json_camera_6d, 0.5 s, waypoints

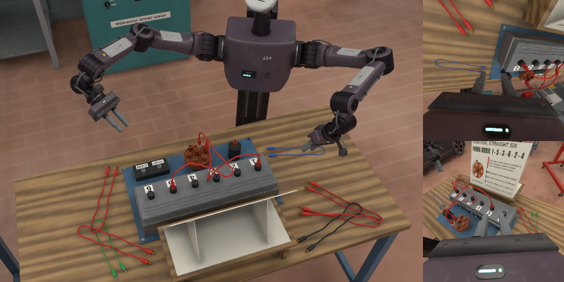R -322 -54 1653, 67 74 9, -59 61 -53, 23. L 374 27 1763, -43 43 79, -85 9 -51, 34. Base. Camera 1590, 1 -65 -76
{"right": {"position": [-0.322, -0.054, 1.653], "rotation": [0.446, -0.304, -0.842, -0.591, 0.606, -0.532], "gripper": 0.023}, "left": {"position": [0.374, 0.027, 1.763], "rotation": [0.297, 0.897, -0.328, -0.853, 0.094, -0.514], "gripper": 0.034}, "base": [0.000, 0.000, 0.000]}

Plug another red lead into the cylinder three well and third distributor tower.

{"right": {"position": [-0.321, -0.054, 1.652], "rotation": [0.446, -0.305, -0.841, -0.591, 0.605, -0.533], "gripper": 0.023}, "left": {"position": [0.456, 0.147, 1.884], "rotation": [0.684, 0.728, 0.039, -0.605, 0.597, -0.527], "gripper": 0.035}, "base": [0.000, 0.000, 0.000]}
